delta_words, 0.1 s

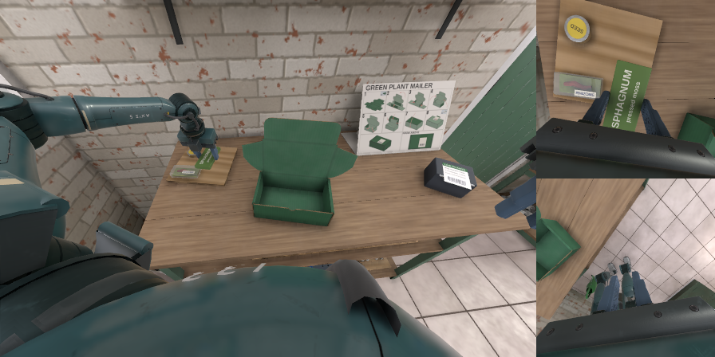R 349 210 132, 0 100 0, 85 0 -53, 24. L -224 424 516, 2 97 22, 99 1 -13, 55. Base. Head 23 47. Camera 537, 0 73 69, 100 0 0

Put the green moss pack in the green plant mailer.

R right 0 open 1 L right 34 up 12 near 55 tipnear 5 tipleft 1 close 1 B500500500
